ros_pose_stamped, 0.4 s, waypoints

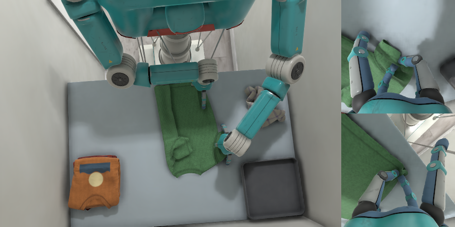R 243 77 814, 0 0 -100, 0 100 0, 0, tips 0 -6 123, 89 0 115, 0 7 124, -93 0 111. L 492 147 809, 0 1 -100, 0 100 1, 1, tips 0 8 120, 76 0 121, 0 -7 118, -77 0 121. Base. Camera 493 -74 1932, -13 1 -99, 10 99 0
right_pose: {position: {x: 0.2426, y: 0.0773, z: 0.8137}, orientation: {x: 0.002, y: -1.000, z: 0.001, w: 0.000}}
right_gripper: {position: 0.0000}
right_thumb: {thumb_x: 0.0000, thumb_y: -0.0062, thumb_z: 0.1232}
right_index: {index_x: 0.0887, index_y: 0.0000, index_z: 0.1148}
right_middle: {middle_x: 0.0000, middle_y: 0.0069, middle_z: 0.1237}
right_ring: {ring_x: -0.0925, ring_y: 0.0000, ring_z: 0.1114}
left_pose: {position: {x: 0.4924, y: 0.1473, z: 0.8090}, orientation: {x: 0.002, y: -1.000, z: -0.005, w: 0.000}}
left_gripper: {position: 0.0013}
left_thumb: {thumb_x: 0.0000, thumb_y: 0.0076, thumb_z: 0.1196}
left_index: {index_x: 0.0763, index_y: 0.0000, index_z: 0.1212}
left_middle: {middle_x: 0.0000, middle_y: -0.0070, middle_z: 0.1182}
left_ring: {ring_x: -0.0774, ring_y: 0.0000, ring_z: 0.1209}
base: {forward: 0.0000, left: 0.0000, turn_left: 0.000}

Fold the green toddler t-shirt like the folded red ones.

right_pose: {position: {x: 0.2430, y: 0.0763, z: 0.8124}, orientation: {x: 0.001, y: -1.000, z: 0.002, w: 0.001}}
right_gripper: {position: 0.0003}
right_thumb: {thumb_x: 0.0000, thumb_y: 0.0264, thumb_z: 0.0934}
right_index: {index_x: 0.0856, index_y: 0.0000, index_z: 0.1173}
right_middle: {middle_x: 0.0000, middle_y: -0.0359, middle_z: 0.0739}
right_ring: {ring_x: -0.0839, ring_y: 0.0000, ring_z: 0.1175}
left_pose: {position: {x: 0.4919, y: 0.1474, z: 0.8096}, orientation: {x: 0.003, y: -1.000, z: -0.005, w: 0.001}}
left_gripper: {position: 0.0000}
left_thumb: {thumb_x: 0.0000, thumb_y: -0.0171, thumb_z: 0.0985}
left_index: {index_x: 0.0753, index_y: 0.0000, index_z: 0.1217}
left_middle: {middle_x: 0.0000, middle_y: 0.0251, middle_z: 0.0868}
left_ring: {ring_x: -0.0757, ring_y: 0.0000, ring_z: 0.1219}
base: {forward: 0.0001, left: 0.0000, turn_left: 0.000}
